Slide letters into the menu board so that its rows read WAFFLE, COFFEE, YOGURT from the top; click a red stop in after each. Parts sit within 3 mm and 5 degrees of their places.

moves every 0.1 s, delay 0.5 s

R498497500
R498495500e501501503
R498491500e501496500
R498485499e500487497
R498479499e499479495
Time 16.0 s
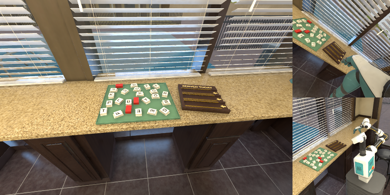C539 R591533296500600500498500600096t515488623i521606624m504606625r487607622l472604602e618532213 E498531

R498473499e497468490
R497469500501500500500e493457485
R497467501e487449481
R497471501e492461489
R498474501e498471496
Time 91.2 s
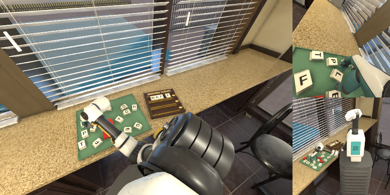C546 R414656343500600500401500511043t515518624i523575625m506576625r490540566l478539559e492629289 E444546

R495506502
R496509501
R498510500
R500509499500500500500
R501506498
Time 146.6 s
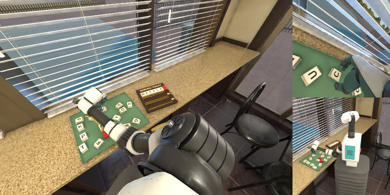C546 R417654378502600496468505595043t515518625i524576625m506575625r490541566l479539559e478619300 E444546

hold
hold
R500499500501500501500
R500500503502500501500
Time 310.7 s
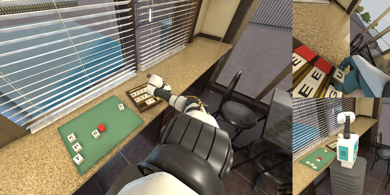C546 R533660414501600501583498556043t515518624i524575625m507575625r490542563l478540557e550601328 E444546

R482499487
R485498489r500500501l500500501
R489495492
R493488495
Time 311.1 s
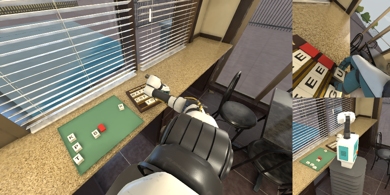C546 R528659411501600501583498556043t515518624i524576625m507575625r490541565l478540558e549604326 E444546

R495484497
R494481497
R486485495499501500500
R473491492500502500500
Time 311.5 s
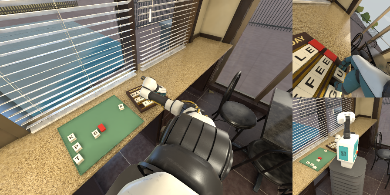C546 R522659407501600501583498556043t515518624i524576625m507575625r490540566l478539559e546607325 E444546

R458497488500503500500
R446499485500504500500
R436499482499505500500
R429499480499505501500
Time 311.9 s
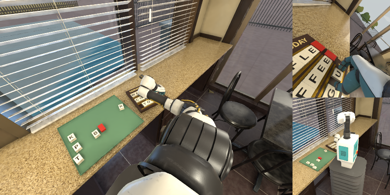C546 R519654406501600501583498556043t515518624i524576625m507575625r490541566l478539560e547605326 E444546

R426499478500505501500
R427499478500505500500
R429500479500505500500
R432501481500505500500
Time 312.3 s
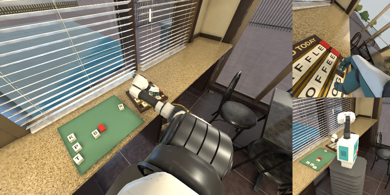C546 R503653402501600501585499552043t515518624i524576625m507575625r490541566l478539560e525616323 E444546

R440503482500505501500
R449504484500504501500
R463504488
R477503492501501500500
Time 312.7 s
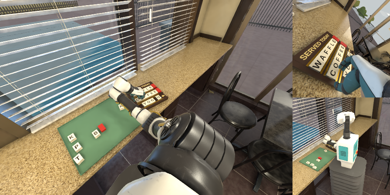C546 R475653394501600500589500546043t515518624i524576625m507575625r490541566l478539560e496617317 E444546

R490502496
R496500498500501501500
R500498499
hold
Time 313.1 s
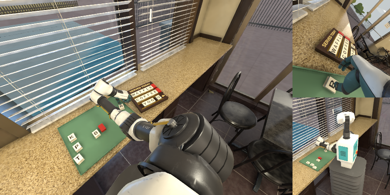C546 R453655389500600499591500541043t515518624i524576625m507575625r490541566l478539560e477610314 E444546

hold
hold
hold
hold
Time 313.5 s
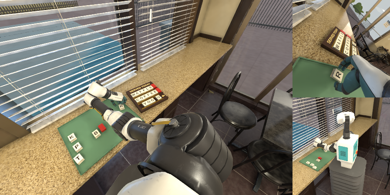C546 R448656387500600500592500540043t515518624i524576625m507575625r490541566l478539560e475609314 E444546

R502499499
hold
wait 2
R502498498
R505499498501500499500
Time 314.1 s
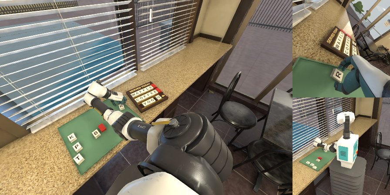C546 R448656387500600499592501539043t515518624i524576625m507575625r490541566l478539560e475609314 E444546

R507502498
R507506499
R505508499
R503509498
R501507498
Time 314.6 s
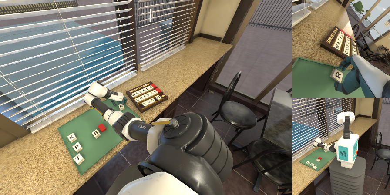C546 R449656387500600500592500539043t515518624i524576625m507575625r490541566l478539560e476610314 E444546

R500505498
hold
hold
R500498499
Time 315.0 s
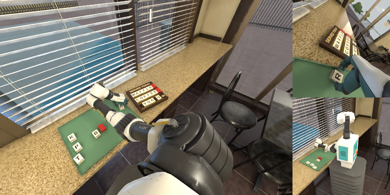C546 R451660387501600500592499539043t515518624i524576625m507575625r490541566l478539560e477611313 E444546

hold
hold
Rt500512500i499488500m499488500
hold
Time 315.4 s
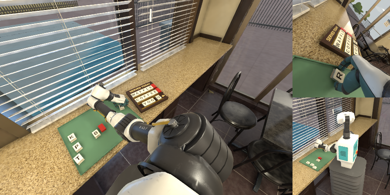C546 R451662387501600500592499540043t515518624i524576625m507575625r490541566l478539560e477611313 E444546

Rt500504500i500496500m500499500
Rt500505498i500500499m500500498r500500499l501500499
Rt501512496i499497498m500496497r500500497l501500497
Rt501516496i499493498m500492497
R500495498i499492498r500500497l501500497
R500489498i499491498m500492498r500500497
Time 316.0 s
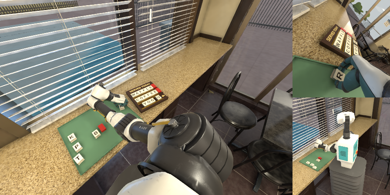C546 R451661387501600500592499539031t515523625i524568626m506569626r490541566l478539560e477611313 E444546

R502481499t501515497r500500497l500500498
R504475500m499492498r500500497l500500498
R512476503500499500500r500500497l500500498
R522483506500498500500
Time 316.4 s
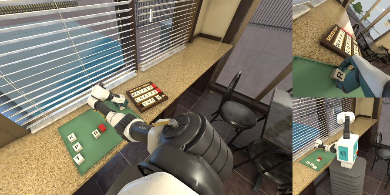C546 R451661387501600500592499539029t515525624i524569625m507569625r490540563l479539557e477611313 E444546

R536491511500498500500t501516496r500501497l500501498
R547496515500498500500
R558498519500497500500
R566498521500496500500
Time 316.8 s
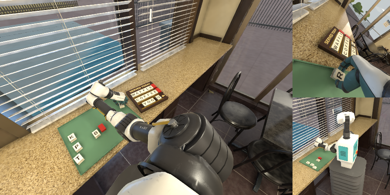C546 R453654388500600500592500540029t515525624i524569625m506569625r490540560l479540554e479611314 E444546

R571498523500496500500r499501499l500501499
R574497524500496500500
R575497525500496500500
R574497524500496499500
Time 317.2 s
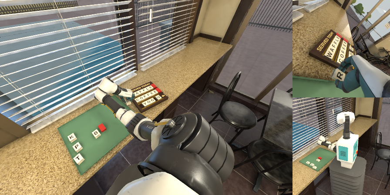C546 R469652393500600500590500543029t515525624i523569625m506569625r490541557l479541552e493616318 E444546

R570498523500496500500
R565500521500496500500
R557501518500497500500
R548503515500497500500
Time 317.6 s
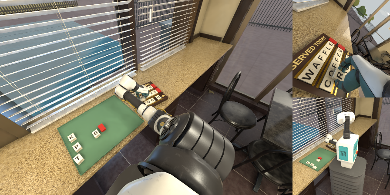C546 R497652403500600500588500548029t515525624i523569625m506569625r490542556l478542551e521615324 E444546

R535502511
R522501506
R510500502
hold
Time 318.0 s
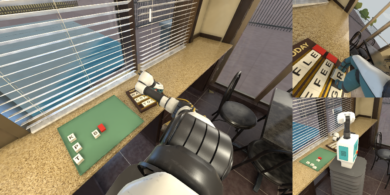C546 R522653411500600500585500552029t515525624i523569625m506569625r490542556l478542551e545603329 E444546

hold
hold
hold
hold
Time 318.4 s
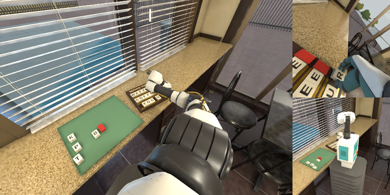C546 R533654414500600500584500554029t515525624i523569625m506569625r490542556l478542551e553596330 E444546

R499498499
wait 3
R499500499501499500500
R499501500
R499502500
R499503500500499501500
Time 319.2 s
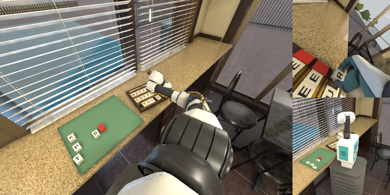C546 R533654414500600500584500554029t515525624i523569625m506569625r490542556l478542551e553596330 E444546

R499504499
R500505499
R500504499
R499504499
R499503499
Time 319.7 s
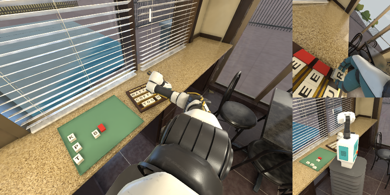C546 R533656415500600500584500555029t515525624i523569625m506569625r490542556l478542551e552598330 E444546

R499502499
hold
hold
hold
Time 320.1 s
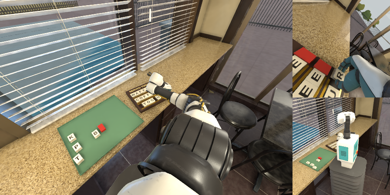C546 R533658415499600500583501555029t515525624i523569625m506569625r490542556l478542551e551599329 E444546

hold
hold
hold
Rt501508498i500496499m500496499r500501500
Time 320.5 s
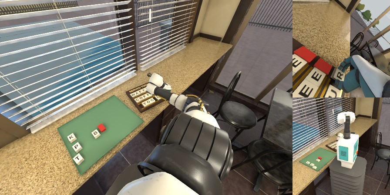C546 R533659415499600500583501555029t515525624i523569625m506569625r490542556l478542551e551600329 E444546

Rt500501500i500500501m500499500r500500499
Rt500498500i500502500m500502500r500499500
Rt500496500i500504500m500504500r500499500
Rt500491500i500509500m500509500r500499502l500499501
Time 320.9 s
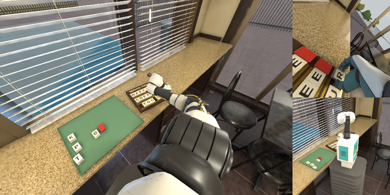C546 R533659415499600500583501555029t515525624i523569625m506569625r490542556l478542551e551600329 E444546

Ri500507500r500499504l501497503
Rt500495500r500499507l501498505
Rt500499500
Rl500500502
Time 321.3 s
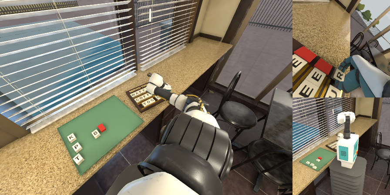C546 R533659415499600500583501555034t515522624i524571625m506571625r490541556l478542551e551600329 E444546

Rr500500502l500500502
R499499498r500500502
Rr500500502l501500502
R496499496
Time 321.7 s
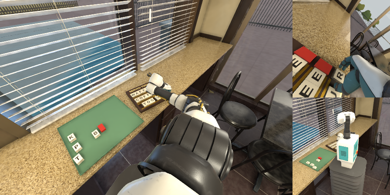C546 R533659415499600500583501555048t515515624i524578625m506579626r490540563l479539556e551600329 E444546

R492498494r500500501l500500502
R488499491
R485498489l500500501
R484499489
R485498490
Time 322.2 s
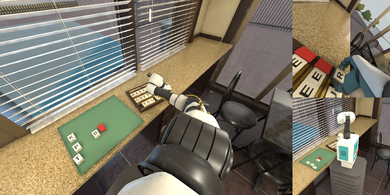C546 R533659415499600500583501555048t515515624i524578625m506579626r490540565l479539558e550600328 E444546

R489495492
R493490494
R496485496
R496482496500499500500
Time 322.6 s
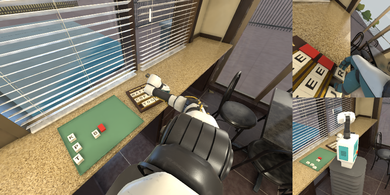C546 R528659412499600500583501555048t515515624i524578625m506579626r490540566l478539560e549603327 E444546

R491484493500496500500
R483490489500492500500
R472496482500487499500
R462499476500482500500
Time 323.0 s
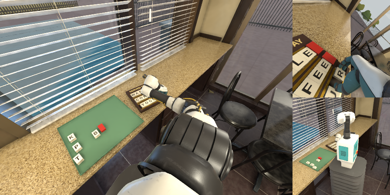C546 R524657409499600500583501555048t515515624i524578625m506579626r490540566l478539560e550603327 E444546

R452499470500478500500
R445499466500475500500
R440499463500473500500
R435499460500470500500
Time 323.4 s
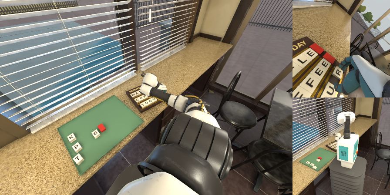C546 R520653407499600500579500561048t515515624i524578625m506579626r490540566l478539560e551602327 E444546

R432499458500468500500
R429500456500467500500
R429500456500467500500
R431499457500468500500
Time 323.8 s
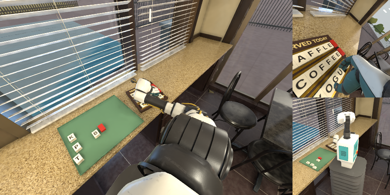C546 R501653396500600500558500581048t515515624i524578625m506579626r490540566l478539560e545613318 E444546

R432499458500468500500
R436499459500469500500
R441500462500472500500
R447501466500475500500
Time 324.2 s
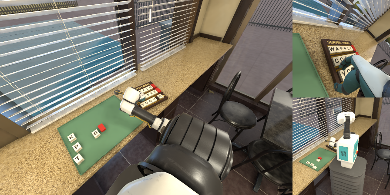C546 R475653380500600500519500598048t515515624i524578625m506579626r490540566l478539560e527628303 E444546

R454501472500478500500
R462501476500482500500
R473500482500487500500
R483501488500492500500
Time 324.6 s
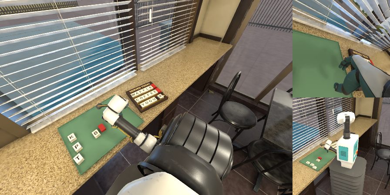C546 R449653365500600500478500597048t515515624i524578625m506579626r490540566l478539560e508633287 E444546

R492500494500496501500
hold
hold
hold
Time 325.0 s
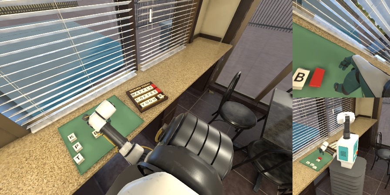C546 R432654355501600501452500588048t515515624i524578625m506579626r490540566l478539560e496632279 E444546

hold
B500500501
B495504509
B487510525
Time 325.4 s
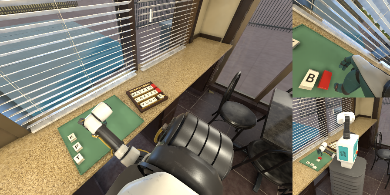C546 R429654353500600501447500585048t515515624i524578625m506579626r490540566l478539560e495632278 E444546

R500497497 B478516542
B471520556
B465524564
B463525568
B465524565
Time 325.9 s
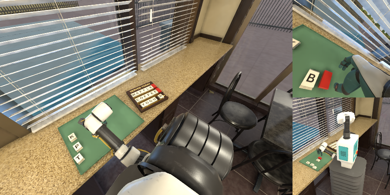C546 R429655352500600500447500585048t515515624i524578625m506579626r490540566l478539560e495632276 E444546

B470521557
B478516543
B487509526
hold
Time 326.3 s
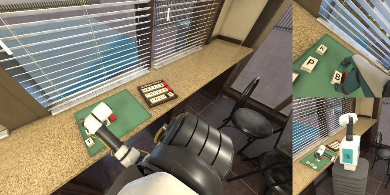C546 R430654352500600500447500585048t515515624i524578625m506579626r490540566l478539560e495632275 E444546

hold
hold
hold
hold
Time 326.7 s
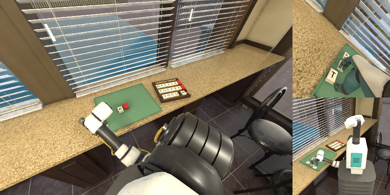C546 R429654354500600501448499585048t515515624i524578625m506579626r490540566l478539560e495632280 E444546

hold
hold
hold
hold
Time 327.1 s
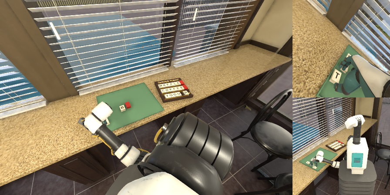C546 R429655353500600500448500585048t515515624i524578625m506579626r490540566l478539560e495632278 E444546

R499500502
R499501503
R499505505
R500509505
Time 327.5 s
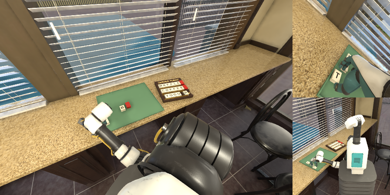C546 R429654353500600500447500585048t515515624i524578625m506579626r490540566l478539560e495632279 E444546

R500513503
R500513501500500500500
R500512499
R500508499
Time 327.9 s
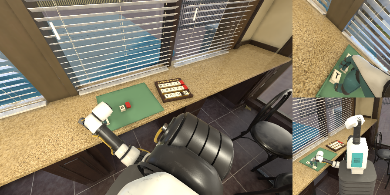C546 R429655354500600500448500585048t515515624i524578625m506579626r490540566l478539560e495632280 E444546

hold
R500500499
hold
hold
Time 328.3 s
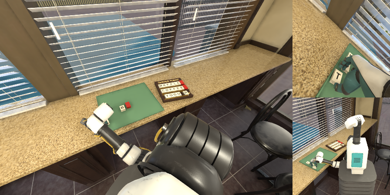C546 R429660355500600500447500585048t515515624i524578625m506579626r490540566l478539560e497632280 E444546

Rt500512500i500489500m500488500
Rt500505500i500498500m500498500
Rt500503500i500497500m500497500
Rt501504499i500498500m500496499
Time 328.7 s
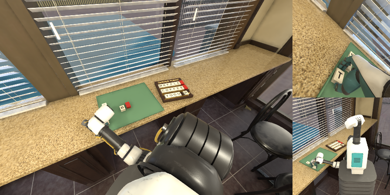C546 R429662355500600500447500585048t515515624i524578625m506579625r490540566l478539560e497632280 E444546

Rt501511498i499492499m500492498r500501498l501501498
Rt501517496i499490498m500491497r500500497
R500495499t501518496r500500497l501500497
R500489499i499491498m500492498r500500497l500500498
R500481500r500500497l500500498
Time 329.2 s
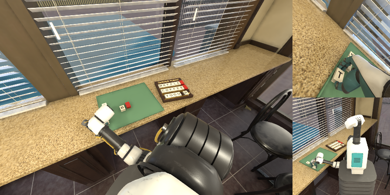C546 R429662355500600500447500585039t515520625i524574626m506574626r490540566l478539560e497632280 E444546

R501476501r500500497l500500498
R507476506r500500497l501501498
R514483514
R523490525r500501497l500501498
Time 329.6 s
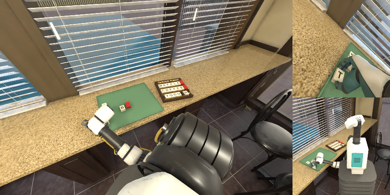C546 R429661355500600500447500585036t515521624i524572625m506572625r490540563l479539557e497632280 E444546

R530495534
R538498541
R543498547500499500500r500501499l500501498
R547498552
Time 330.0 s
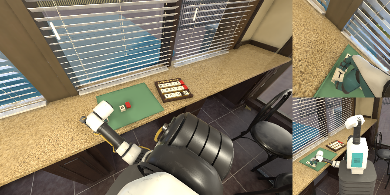C546 R431653357500600500448500585036t515521624i523572625m506572625r490540559l479540554e498632285 E444546

R550498555
R552498557500500500500r499501499
R553497558
R552497557
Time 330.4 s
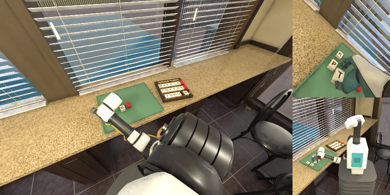C546 R443652370500600500447500585036t515521624i523572625m506572625r490541557l478541552e515629301 E444546

R550498555
R546498551
R543499548
R537499541
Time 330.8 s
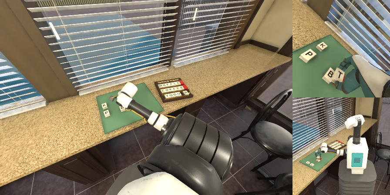C546 R462652392500600500446500584036t515521624i523572625m506572625r490542556l478542551e537615320 E444546

R530500533
R522500524
R514499514
R507499506
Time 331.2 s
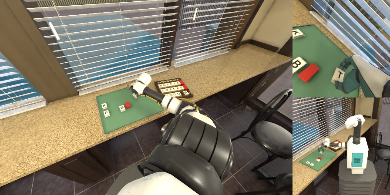C546 R482652413500600499446501584036t515521624i523572625m506572625r490542556l478542551e546601330 E444546

hold
hold
hold
B500500499
